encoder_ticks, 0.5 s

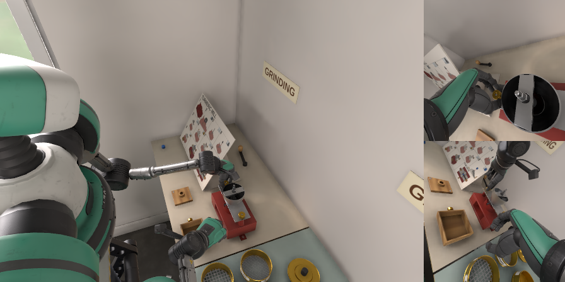R joints 50 45 -93 124 8 -51 60, 342 6 139, 14 10 -98, 75 63 17, 35, tips 15 22 124, 23 72 125, 7 72 125, -10 41 66, -21 39 60. L joints 10 15 -19 102 -14 -85 56, 484 227 122, 0 1 -100, -80 -60 -1, 25, tips 15 -27 125, 24 -67 126, 6 -67 125, -10 -40 66, -21 -39 60. Torso joints 408. Base. Camera 220 -404 906, 24 73 -64, 94 -33 -2
2613,2563,995,3457,2135,1471,2733,35,15,22,124,23,72,125,7,72,125,-10,41,66,-21,39,60,2162,2216,1834,3204,1888,1082,2683,25,15,-27,125,24,-67,126,6,-67,125,-10,-40,66,-21,-39,60,408,0,0,2048

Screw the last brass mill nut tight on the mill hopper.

2613,2563,995,3457,2135,1471,2734,35,15,21,124,24,73,125,6,73,125,-10,41,65,-21,39,60,2161,2216,1833,3205,1888,1082,2683,3,17,-51,117,22,-53,123,5,-54,122,-10,-40,64,-21,-39,58,408,0,0,2048
